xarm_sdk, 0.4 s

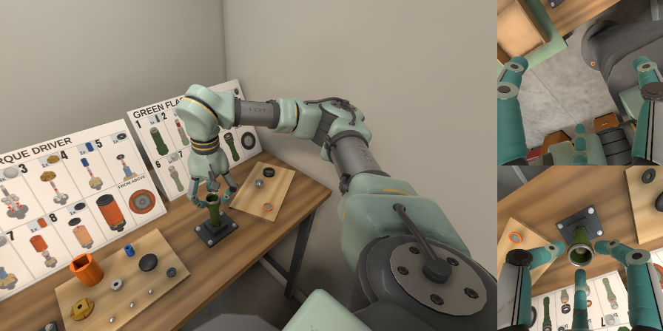R 452 -287 138, 0 0 -100, 84 54 0, 47, tips 0 -32 147, 28 15 147, -27 16 147. L 248 192 366, 0 0 -100, 0 -100 0, 142, tips 0 82 147, 71 -41 147, -71 -41 147. Base. Head -44 39. Camera 87 -60 578, 56 -54 -63, -70 -72 0
right.set_servo_cartesian([451.6, -286.9, 138.1, 180.0, -0.2, 122.7])
right.set_gripper_position(281)
right.move_thumb(0.0, -31.5, 147.0)
right.move_index(27.5, 15.1, 146.7)
right.move_middle(-27.2, 16.1, 146.7)
left.set_servo_cartesian([247.6, 191.8, 365.9, 179.9, 0.2, 0.1])
left.set_gripper_position(850)
left.move_thumb(0.0, 82.0, 146.6)
left.move_index(71.1, -41.0, 146.5)
left.move_middle(-71.1, -41.0, 146.5)
base.move(0.0, 0.0, 0.0)
head.move(-44.1, 38.9)

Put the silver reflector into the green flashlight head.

right.set_servo_cartesian([459.5, -344.8, 173.1, 180.0, 0.2, 134.8])
right.set_gripper_position(269)
right.move_thumb(0.0, -30.5, 147.0)
right.move_index(26.5, 15.1, 146.7)
right.move_middle(-26.2, 15.2, 146.7)
left.set_servo_cartesian([247.5, 192.4, 365.8, 179.8, 0.1, 0.1])
